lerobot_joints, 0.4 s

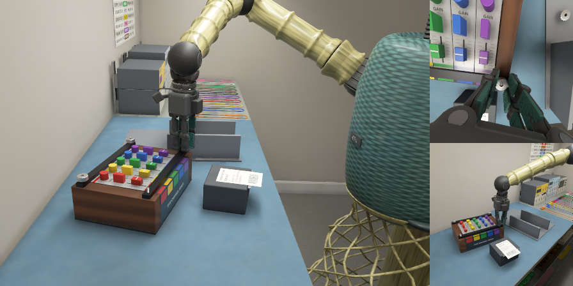R joints 122 29 60 108 -66 -70 96, 683 -35 126, 0 0 -100, -48 -88 -1, 20. Torso joints 573. Base. Camera 708 902 511, -11 -92 -38, -99 10 4
{"j1.pos": 122.4, "j2.pos": 28.9, "j3.pos": 59.8, "j4.pos": 108.3, "j5.pos": -66.1, "j6.pos": -69.9, "j7.pos": 96.2, "grip.pos": 18, "t1.pos": 572.7, "forward.pos": 0.0, "left.pos": 0.0, "turn_left.pos": 0.0}

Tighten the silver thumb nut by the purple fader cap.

{"j1.pos": 127.5, "j2.pos": 26.2, "j3.pos": 53.3, "j4.pos": 108.5, "j5.pos": -61.6, "j6.pos": -64.5, "j7.pos": 143.1, "grip.pos": 0, "t1.pos": 571.5, "forward.pos": 0.0, "left.pos": 0.0, "turn_left.pos": 0.0}
